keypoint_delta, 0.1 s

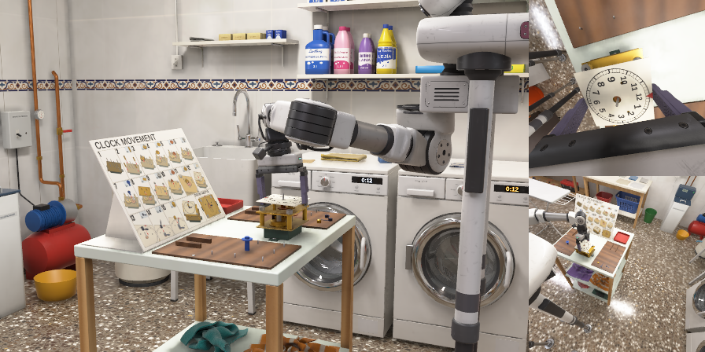R 50 312 1560, 9 99 -4, -91 10 41, 109. Base. Camera 403, 0 16 99, 100 0 0

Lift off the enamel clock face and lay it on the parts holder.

R501478501465504516535496484 B500500500
